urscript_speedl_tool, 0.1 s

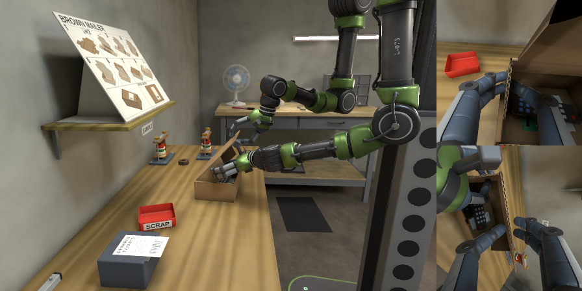R 64 275 1030, -77 62 18, -60 -79 15, 13, tips 0 -14 145, 12 16 146, -12 15 146. L -13 382 958, -90 39 18, 20 1 98, 0, tips 0 5 141, 12 -11 146, -12 -12 146. Base. Camera 498, 0 28 96, 100 1 0

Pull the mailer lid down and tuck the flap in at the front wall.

speedl(in_tool([-0.003, -0.002, 0.002, 0.00, 0.00, 0.00]), a=5) # right
rq_move(241) # right
set_thumb([0.000, 0.013, -0.002]) # right
set_index([0.000, -0.016, -0.002]) # right
set_middle([0.000, -0.012, -0.001]) # right
speedl(in_tool([0.000, 0.000, 0.000, 0.00, 0.00, 0.00]), a=5) # left
rq_move(251) # left
set_thumb([0.000, 0.015, 0.001]) # left
set_index([0.000, -0.018, 0.004]) # left
set_middle([0.000, -0.019, 0.005]) # left
set_base([0.000, 0.000, 0.00])
